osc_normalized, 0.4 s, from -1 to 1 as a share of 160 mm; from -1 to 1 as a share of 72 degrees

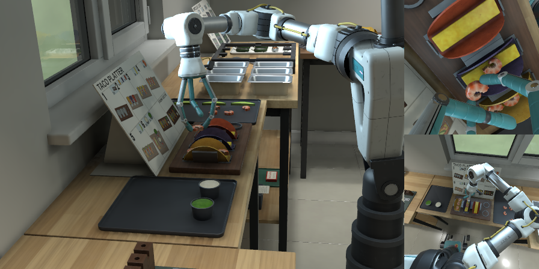R 498 -215 86, -6 16 -99, -34 93 17, 55, tips 0 53 154, 18 10 200, -25 13 201. Camera 385 1229 614, 6 -93 -36, -100 -5 -4

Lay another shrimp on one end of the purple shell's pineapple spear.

[0.002, 0.003, -0.182, 0.000, 0.000, 0.000, 0.55, 0.000, 0.000, 0.000, 0.000, 0.000, 0.000, 0.000, 0.000, 0.000]
